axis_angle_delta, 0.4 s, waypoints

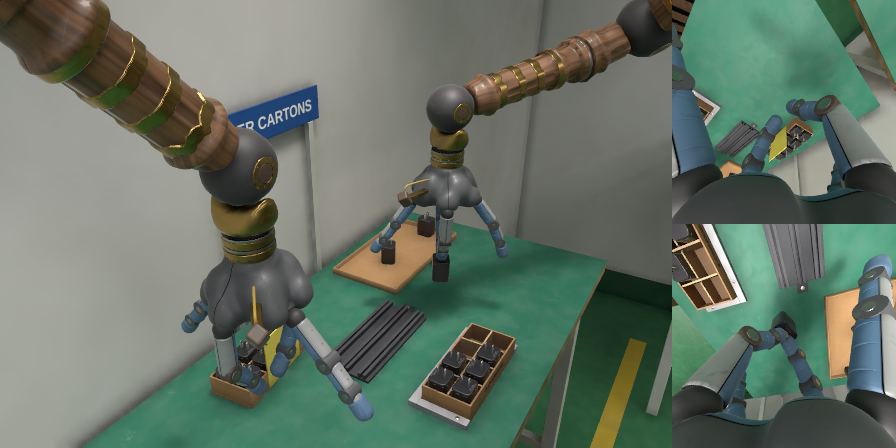R 516 -77 141, 1 0 -100, 74 -67 1, 0, tips 0 -8 178, 129 0 171, 0 8 178, -116 0 177. L 370 399 199, 0 -2 -100, -30 95 -2, 16, tips 0 18 179, 146 0 158, 0 -17 179, -146 0 157. Camera -131 642 682, 73 -52 -45, -60 -80 -4

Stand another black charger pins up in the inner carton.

right position: -14.2 8.6 -1.0; rotation: 0.02 0.02 -1.00 26.8; thumb: 0.0 1.3 -0.8; index: 0.1 0.0 -0.1; middle: 0.0 -1.9 -1.2; ring: 0.0 0.0 0.0
left position: 0.0 0.0 0.0; gripper: 1.6; thumb: 0.0 0.0 0.0; index: -0.1 0.0 0.0; middle: 0.0 -0.1 -0.1; ring: 0.1 0.0 0.1
